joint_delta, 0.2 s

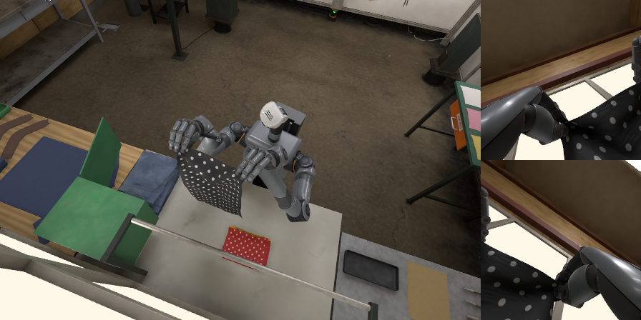R joints 88 29 -6 93 6 -45 33, 565 -123 1705, 95 29 10, -10 -4 99, 0, tips 15 38 123, 24 49 124, 6 50 126, -13 47 121. L joints 95 36 -23 93 -6 -56 51, 541 67 1703, 99 -13 9, 9 -1 -100, 0, tips 16 -40 124, 24 -52 125, 6 -50 126, -13 -47 121. Torso joints 643. Base. Camera 821 199 2290, -46 -23 -86, -52 85 5

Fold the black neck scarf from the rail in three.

R443494491579490442504500t509541477i498476486m500485492r500500500 L434512513579515458488500t507458476i498525487m500515491r499499500
